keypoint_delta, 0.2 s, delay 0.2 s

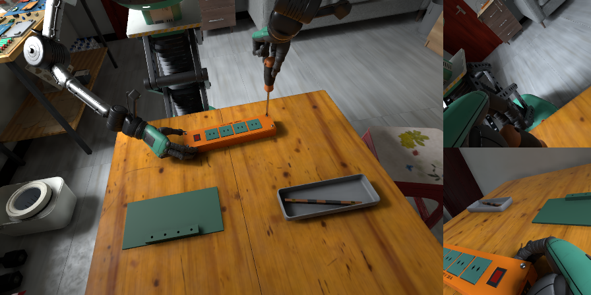R -162 532 477, 76 55 34, 40 1 -92, 68, tips 15 7 125, 24 91 125, 6 90 125, -10 43 56, -22 42 51. L 100 344 552, -7 100 4, 15 5 -99, 24, tips 16 -28 124, 23 -65 125, 6 -67 126, -10 -43 56, -21 -38 54. Base. Camera 1237, -8 77 64, 99 10 0

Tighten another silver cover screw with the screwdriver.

R500500500506500486495500513t502529497i499484500m500485498r500499500l500500500 L500493501498500514500501484t501473491i498512496m500515494r500500500l501500500 B500500500
